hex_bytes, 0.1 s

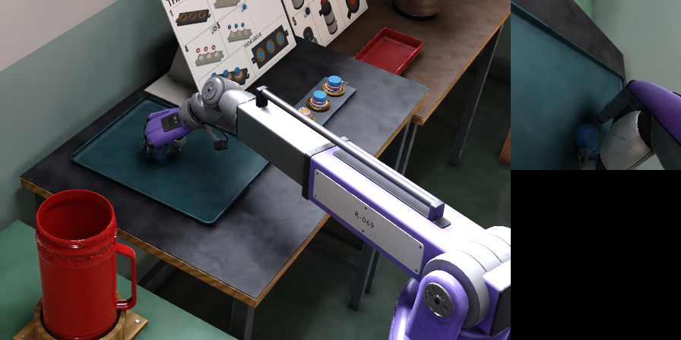R -93 1180 1441, -11 91 41, -95 3 -32, 13, tips 15 25 122, 15 70 123, 6 36 87, -8 32 78, -18 32 70. Base. Camera 1200, 6 64 76, 100 -10 0

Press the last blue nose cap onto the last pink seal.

7FD7FE7F6800800800FFF8148297F780A7D47F3800800800800800800800800800800800800
